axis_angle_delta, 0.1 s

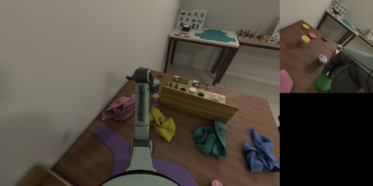R 696 -64 93, 0 0 -100, 84 -55 0, 40, tips 19 25 148, 31 84 150, 8 83 149, -13 51 67. Base. Head 0 44. Camera 112 0 668, 72 0 -70, 0 -100 0

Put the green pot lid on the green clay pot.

position: 0.0 0.0 1.9; gripper: 2.5; thumb: 0.4 2.7 -0.7; index: -0.2 -1.5 -0.3; middle: 0.0 -1.2 -0.4; ring: 0.0 0.0 0.0
base: 0.0 0.0 0.0
